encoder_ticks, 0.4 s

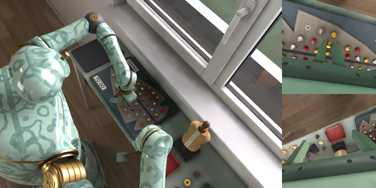R joints 147 71 -103 130 -106 130 -166, 342 -298 1094, 0 0 -100, 0 100 0, 110. L joints 104 21 -108 110 113 -89 125, 426 58 848, 0 2 -100, -18 98 2, 15. Torso joints 256. Base. Camera 202 -416 1847, 27 42 -87, 90 -44 7
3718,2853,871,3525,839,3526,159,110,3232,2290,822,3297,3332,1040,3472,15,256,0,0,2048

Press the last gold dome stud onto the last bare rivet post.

3717,2853,872,3525,840,3525,160,110,3220,2168,828,3221,3335,1051,3514,0,256,0,0,2048
